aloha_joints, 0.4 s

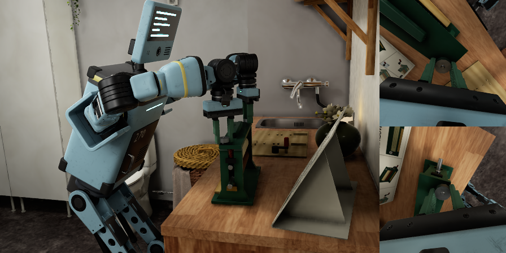R joints 147 50 -108 92 -70 96 97, 521 -314 1093, 0 0 -100, -84 -55 0, 31. L joints 130 3 -83 65 -81 103 -87, 547 -12 1093, 0 0 -100, -50 87 0, 33. Torso joints 412. Base. Camera 775 -1417 1381, -30 93 -21, 95 30 -6
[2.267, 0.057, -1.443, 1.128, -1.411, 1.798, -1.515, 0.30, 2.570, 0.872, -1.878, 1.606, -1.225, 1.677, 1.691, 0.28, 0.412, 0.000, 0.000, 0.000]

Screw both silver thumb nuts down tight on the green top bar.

[2.264, 0.059, -1.431, 1.136, -1.419, 1.804, -1.886, 0.23, 2.590, 0.868, -1.908, 1.599, -1.205, 1.663, 2.054, 0.23, 0.411, 0.000, 0.000, 0.000]
